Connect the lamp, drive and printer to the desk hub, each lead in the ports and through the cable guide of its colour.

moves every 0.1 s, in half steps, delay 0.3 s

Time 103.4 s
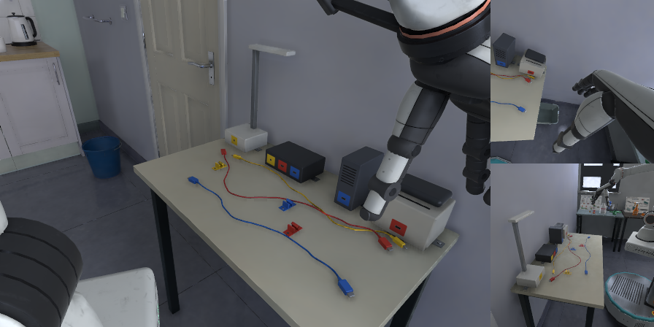C528 R557548327501600500596499528137t521485675i530648677m506649678r482650673l460647646e425475298

hold
Ri499500500m500497500
Ri497500500m500473498r500485502l500497502
Ri494500500m501438479r501441491l502469509
Ri493500499m502425446r502417458l509424494
Rm503448440r503433425l510416454
Rm502480460r502472437l506449436
Rr501496469l501488453
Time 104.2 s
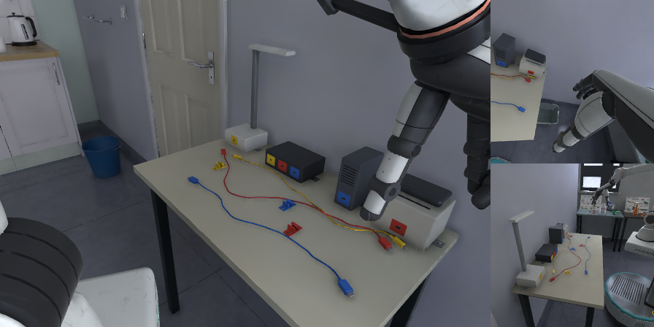C528 R557548327501600500596499528117t521484675i525648677m506597664r483604669l462623654e425475298

R500500500m500499491r501500493l500501483
Ri500501500r501500497l501501493
R499498498t500506501i500496500r500500498l501501495
R499496498t500511501i500490500
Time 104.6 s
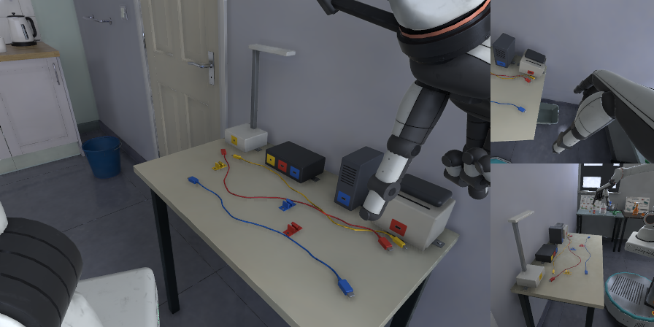C528 R557548327501600500596499528098t521484675i522643678m509562612r485557597l469554593e424475298

Rt500514501i500488500
Rt500513500i500489500
Rt500512500i500488500
Rt500512500i500489500
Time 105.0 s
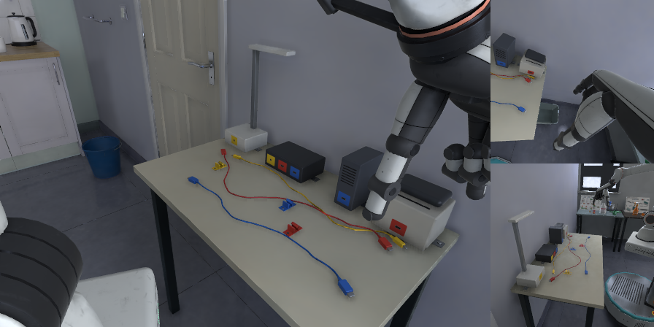C528 R557548327501600500596499528088t522491676i522637678m509562606r486557594l470555585e424475298

Rt500512500i500489500
Rt500511500i500488494
Rt500509498i500488488
Rt500509492i501489480
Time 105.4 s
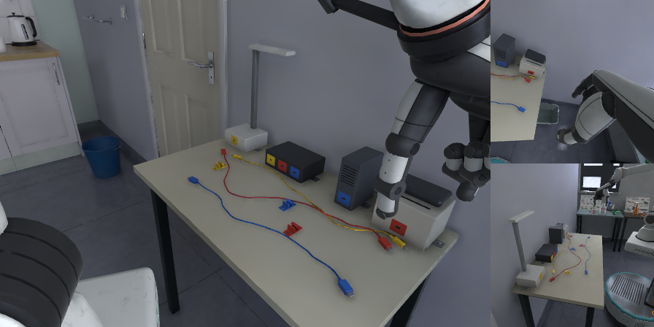C528 R557548327501600500596499528060t522510677i522620678m509562606r486557594l470555585e424475298

Rt500510485i501490485 B501502500
Rt500506488i502490492 B506510500
Rt500504490i501491498 B513523500
Rt502508492 B520535500
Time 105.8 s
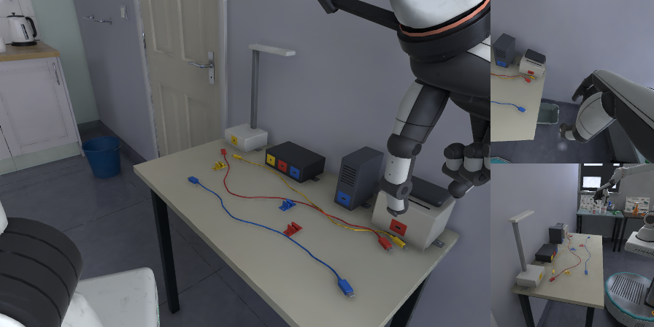C528 R557548327501600500596499528037t522524671i523602660m509562606r486557594l470555585e424475298

Rt502512494 B525544500
B528549500
Rt499496502i500499500 B529552500
Rt500500498i501493498m500500497r500501497l500500498 B529551500
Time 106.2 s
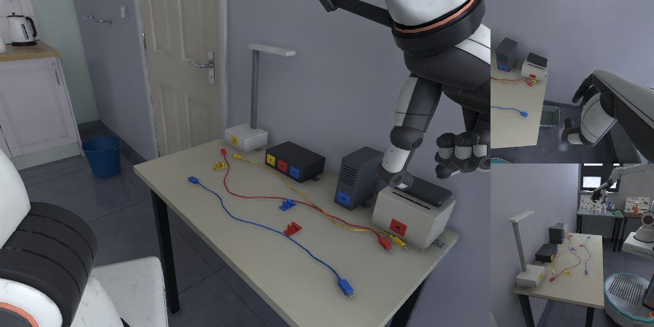C528 R559548336501600501596499528025t522531658i524593656m509562606r486557594l470555585e427475307

Rt501503499i500499500m500501500r500501500l501500500 B528549500
Rt501507497i500497499m500501500r500500499l501500500 B524542500
Rt501502500i500502501m500500502r500500501l500500501 B518532500
Rt500501500i500499500m500500501 B511520500
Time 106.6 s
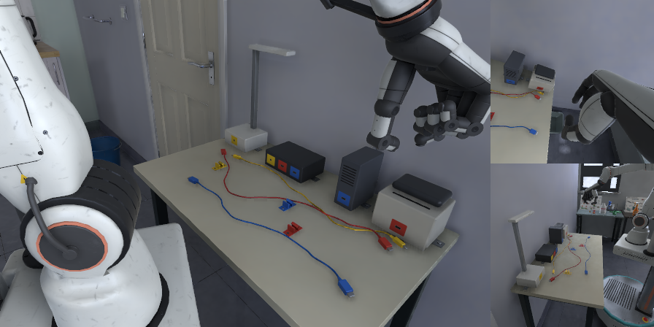C528 R565548365501600500596499528017t523537655i525589656m509561604r486557592l470555584e434475338

Ri500501501r500500501 B505508500
hold
R499498496
hold
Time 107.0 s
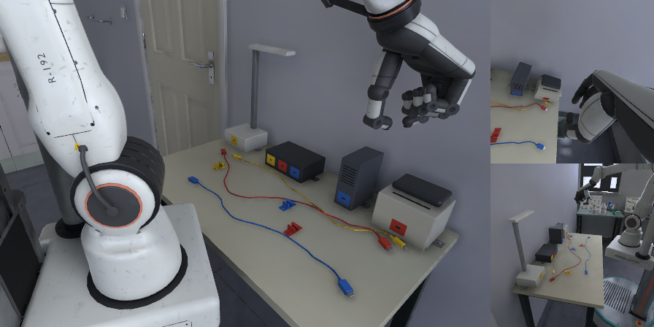C528 R568548378500600500596500528014t524541654i525591656m509562605r486557593l469555585e436475348

hold
hold
hold
hold
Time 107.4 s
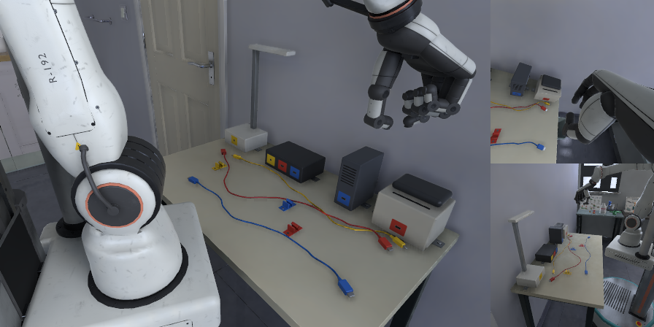C528 R569548378501600500596499528014t524542654i525591657m509562605r486557594l469555585e436475349

R499506498e500508500
R499518498e500520500
R500532500e500534500
R500544500e500540500
R500554500e503542500
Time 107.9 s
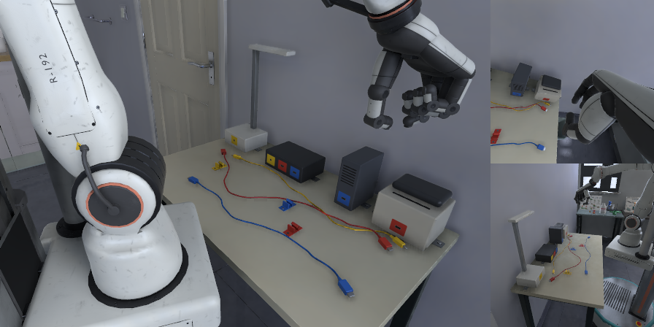C528 R568549378501600500596499528014t524542654i525591657m509562605r486557594l469555585e436476349

R499550498e500542500
R499542498e500542500
R499538498e500540500
R500538500e500540500
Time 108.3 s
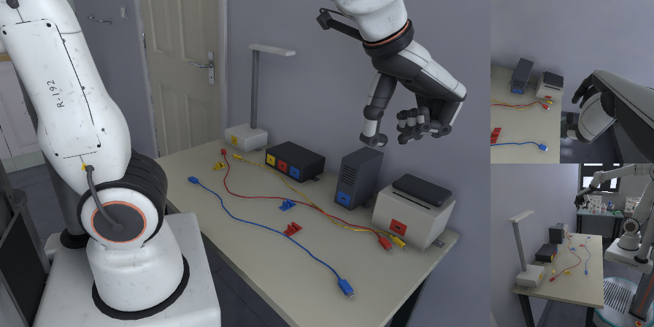C528 R569558378501600500596499528014t524542654i525591657m509562605r486557594l469555585e437483349

R500538500e500540500
R499538498e500540500
R499536498e500540500
R500538500e500540500
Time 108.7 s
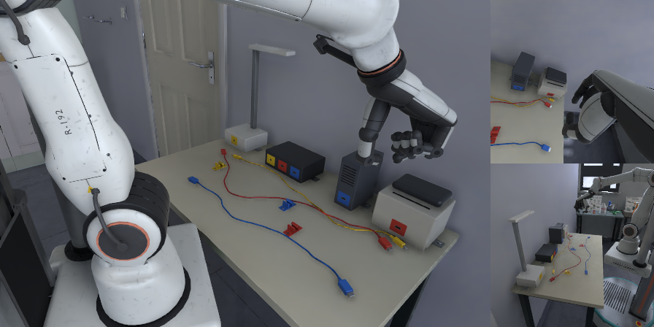C528 R569568378501600500596499528014t524542654i525591657m509562605r486557594l469555585e437494349

R500540500e500542500
R500540497e500542500
R500532497e500542500
R500522500e500536500
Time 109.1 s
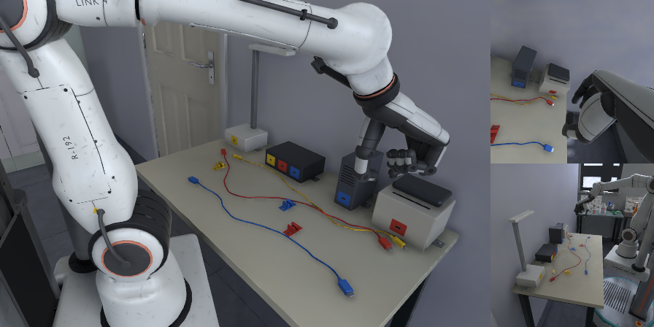C528 R568576378501600500596499528014t524542654i525591657m509562605r486557594l469555585e436501349

hold
hold
hold
hold
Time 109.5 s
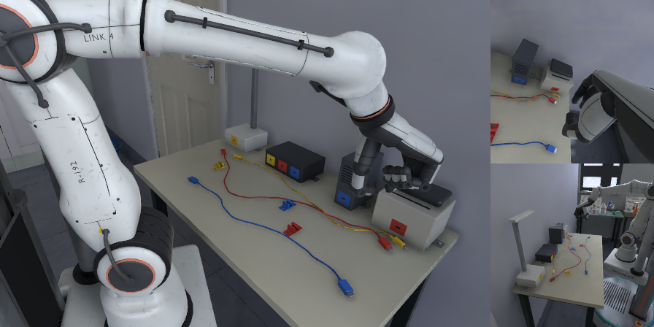C528 R569583378501600500596499528014t524542654i525591657m509562605r486557594l469555585e436510349

hold
R498504501500506500500t500503500i500496499
R498510507503514500500t500505500i500495499
R495516514504524502500i500495500
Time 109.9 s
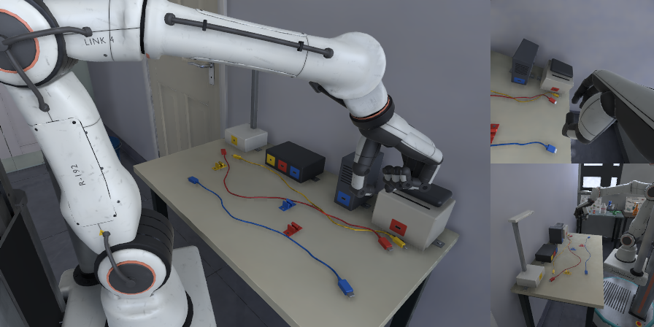C528 R569583378501600500596499528014t524542654i525591657m509562605r486557594l469555585e436510349

R493520521506532501500t500503500
R493524523504536499500t500499500i500499500
R494524525504538499500t501504498i501494497m500500497r500500497l501500498
R494526525507540499500t500499500i500499499m500500501r500499500l501500500
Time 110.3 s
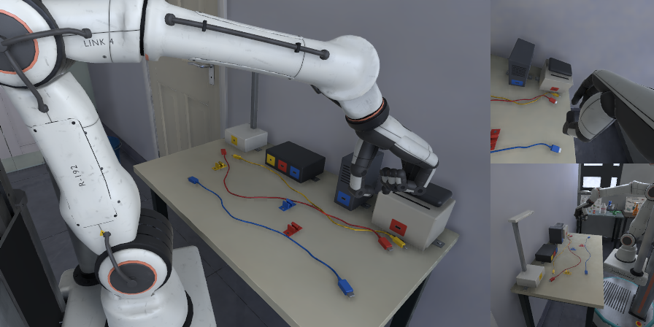C528 R568586380500600503599500515007t524546654i525587657m509562605r486557594l469555585e436510347

R492528526507540499500t500503499i500496499m500500499r500500499l501500499
R492530529507544499500t500500501i500502501m500500502r500500502l500500501
R493530531507546499500t500500501
R493532533508550497500r500500501
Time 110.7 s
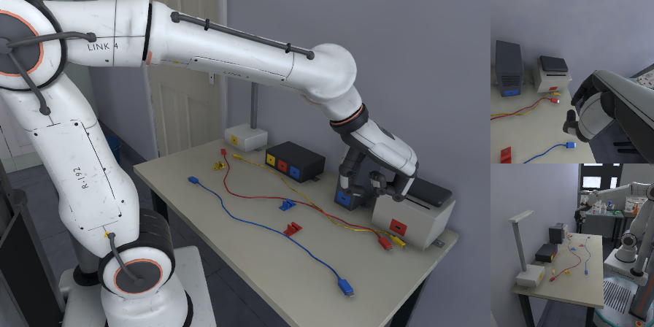C528 R567591386502600507599499486004t525548654i525584656m509561604r486557593l470555584e438510344

R490536536509556495500
R490540539509560495500
R489542541509562495500
R490544543509562495500
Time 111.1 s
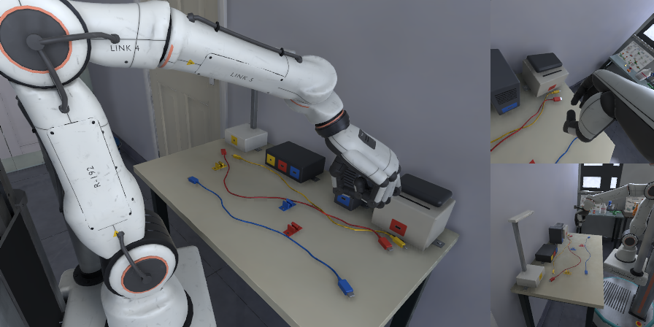C528 R565598393507599512588500452005t524548654i526586656m509561605r486557594l469555585e446508345

R490542543511564494500
R489544544508564494500
R488544543508562494500
R489544544508564494500
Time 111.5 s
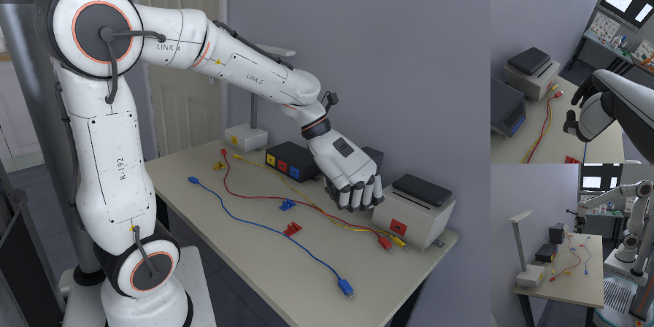C528 R563607403518597513556501417005t524548655i526586656m509561605r486557594l469555585e460508356

R489542541507562492500
R491538537505554494500
R493532531506546495500
R496520521505532496500
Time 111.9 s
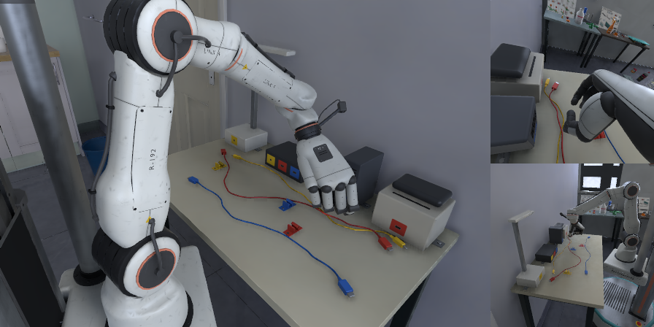C528 R562616412529595507512504401005t524548655i526586656m509561606r486557594l469555585e473512372

R497512512503520498500
R498504504
hold
hold
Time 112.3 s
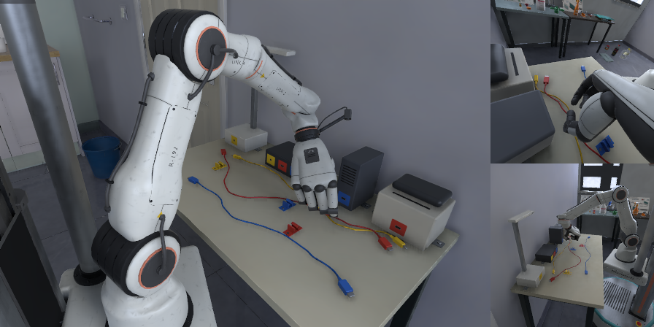C528 R561622418535594499482506402005t524548655i526586656m509561606r486557594l469555585e480517381

hold
hold
hold
hold
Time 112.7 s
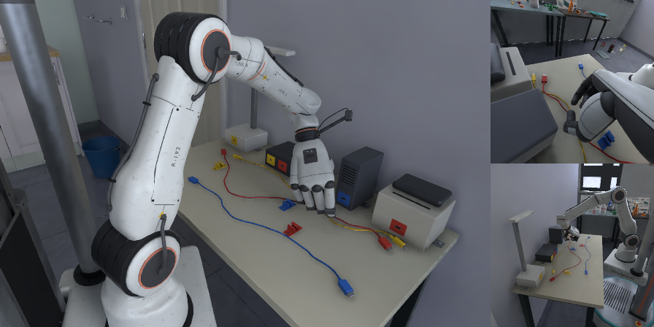C528 R561622418535594499480507402005t524548655i526586656m509561606r486557594l469555585e480517381

R499498496
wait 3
R506502498
R513506495
R525514493
R529522492
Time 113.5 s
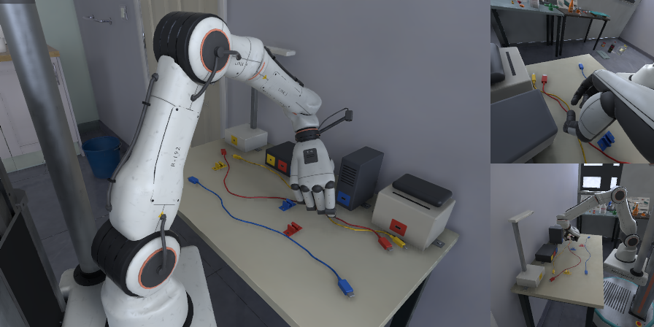C528 R561622418535594500481507402005t524548655i526586656m509561606r486557594l469555585e480517381

R521526494
R508524497
R499520498
R498514497
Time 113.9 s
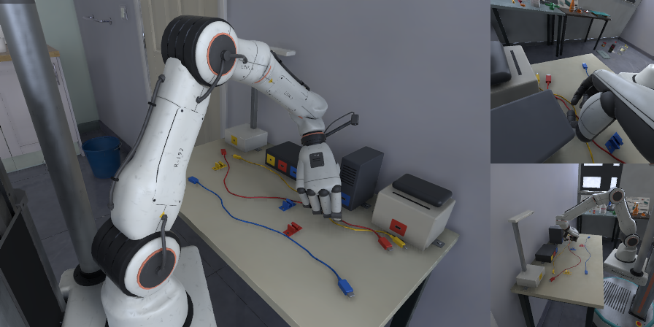C528 R566626417535594499480506402005t524548655i526586656m509561606r486557594l470555585e484519383

R499506498
hold
R499502498i499501501
hold
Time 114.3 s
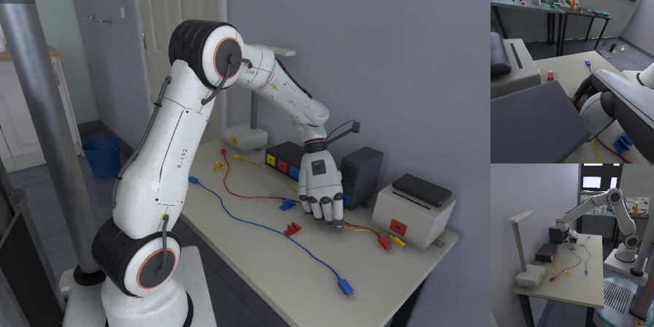C528 R567630417535594499481507402004t524548655i526585656m509561605r486557594l469555585e485520384

Rt500503500i499499501
Rt500505500i500497501
Rt500505500i500496501
Rt500504500i501496500
Rt500503500i501495500
Rt500503500i501495500
